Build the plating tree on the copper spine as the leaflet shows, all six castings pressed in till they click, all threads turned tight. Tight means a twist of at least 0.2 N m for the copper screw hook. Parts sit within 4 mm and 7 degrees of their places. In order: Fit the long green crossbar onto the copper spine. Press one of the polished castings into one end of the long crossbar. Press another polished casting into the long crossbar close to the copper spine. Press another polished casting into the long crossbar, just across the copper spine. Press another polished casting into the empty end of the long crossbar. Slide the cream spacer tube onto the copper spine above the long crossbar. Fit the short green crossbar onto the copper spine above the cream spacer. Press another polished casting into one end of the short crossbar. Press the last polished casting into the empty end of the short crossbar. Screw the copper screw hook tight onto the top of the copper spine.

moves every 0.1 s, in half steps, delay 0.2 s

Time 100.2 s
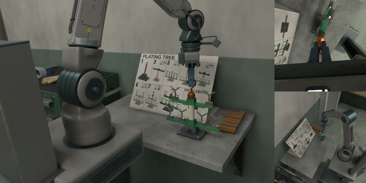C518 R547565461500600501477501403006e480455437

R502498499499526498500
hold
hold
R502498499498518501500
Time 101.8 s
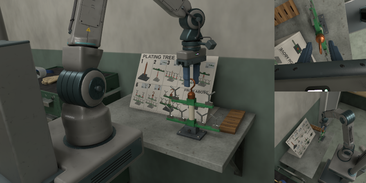C518 R547563461500600500421500438040e478455439

R475424489
R452438477
R429452465
R419462459
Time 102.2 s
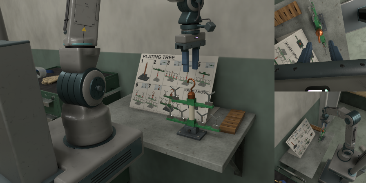C518 R545548460500600500421500438040e471452430

R429474465
R450482474500500500500
R475492489
R492498496
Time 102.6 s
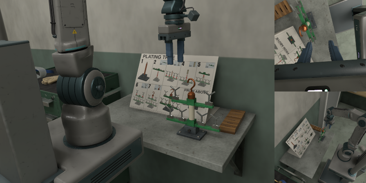C518 R530540452500600501421500438040e460450410

R500500500
hold
hold
hold
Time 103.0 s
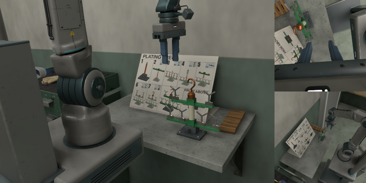C518 R527539451500600500421500438040e458450405

hold
hold
hold
hold
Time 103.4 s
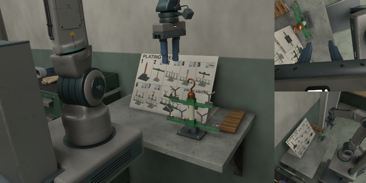C518 R527539451500600500421500438040e458450406

hold
hold
hold
hold
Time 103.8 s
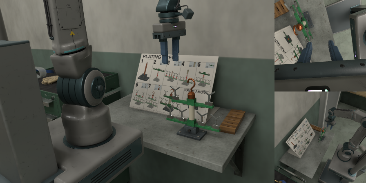C518 R527539451500600500421500438040e458450406

done
